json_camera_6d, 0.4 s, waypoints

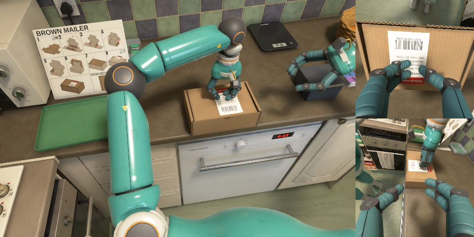R 342 -115 675, -77 37 51, -14 -89 43, 42, tips 0 -30 146, 12 29 146, -12 29 147. L 148 -78 784, 5 61 79, -99 15 -6, 14, tips 0 16 145, 12 -16 146, -12 -14 146. Base. Camera 1617, -5 -62 -79
{"right": {"position": [0.342, -0.115, 0.675], "rotation": [-0.617, -0.265, -0.741, -0.140, -0.890, 0.434], "gripper": 0.042, "thumb": [0.000, -0.030, 0.146], "index": [0.012, 0.029, 0.146], "middle": [-0.012, 0.029, 0.147]}, "left": {"position": [0.148, -0.078, 0.784], "rotation": [0.152, 0.775, -0.614, -0.987, 0.148, -0.057], "gripper": 0.014, "thumb": [0.000, 0.016, 0.145], "index": [0.012, -0.016, 0.146], "middle": [-0.012, -0.014, 0.146]}, "base": [0.000, 0.000, 0.000]}

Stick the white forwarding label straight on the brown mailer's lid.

{"right": {"position": [0.342, -0.116, 0.676], "rotation": [-0.617, -0.266, -0.741, -0.139, -0.890, 0.435], "gripper": 0.042, "thumb": [0.000, -0.030, 0.146], "index": [0.012, 0.028, 0.146], "middle": [-0.012, 0.029, 0.147]}, "left": {"position": [0.108, -0.102, 0.748], "rotation": [0.151, 0.773, -0.616, -0.988, 0.146, -0.059], "gripper": 0.050, "thumb": [0.000, 0.033, 0.145], "index": [0.012, -0.031, 0.146], "middle": [-0.012, -0.033, 0.147]}, "base": [0.000, 0.000, 0.000]}
